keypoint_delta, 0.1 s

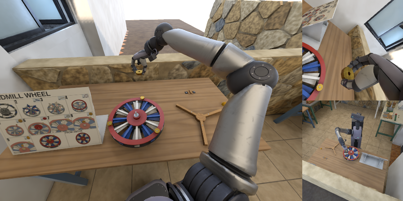R -62 261 459, -9 100 3, -90 -9 43, 27, tips 13 17 104, 21 57 105, 5 56 105, -8 36 47. Base. Head -26 46. Camera 541, 0 72 70, 100 0 0

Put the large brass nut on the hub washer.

R499499499487499506514502494t502518496i498490497m500493498r500500500 B467484469 E500500
